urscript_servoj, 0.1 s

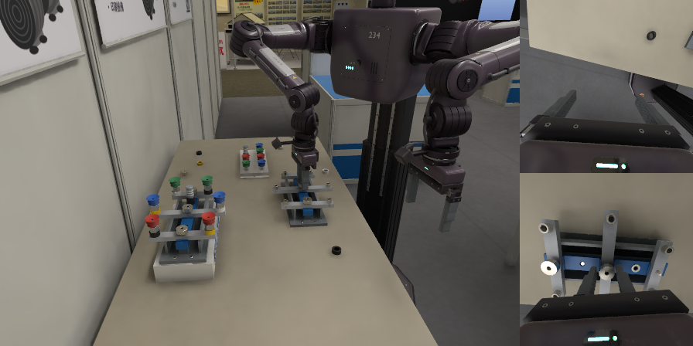R joints 94 15 -122 109 -59 -6 33, 357 -37 75, -1 0 -100, -51 -86 0, 35. L joints 123 69 -135 106 -74 7 92, 436 383 190, 0 0 -100, -52 -86 0, 110. Torso joints 815. Base. Camera 1149 624 609, -61 -66 -44, -73 68 -2
servoj([1.6440, 0.2535, -2.1279, 1.9052, -1.0344, -0.1001, 0.5704]) # right
rq_move(174) # right
servoj([2.1519, 1.1965, -2.3546, 1.8430, -1.2888, 0.1295, 1.6110]) # left
rq_move(0) # left
set_torso([0.815])
set_base([0.000, 0.000, 0.0000])

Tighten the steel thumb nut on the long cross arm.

servoj([1.7131, 0.2133, -2.1960, 1.9169, -0.9636, -0.0521, 0.1185]) # right
servoj([2.1573, 1.1976, -2.3526, 1.8448, -1.2948, 0.1322, 1.6112]) # left
set_torso([0.812])
set_base([0.000, 0.000, -0.0001])
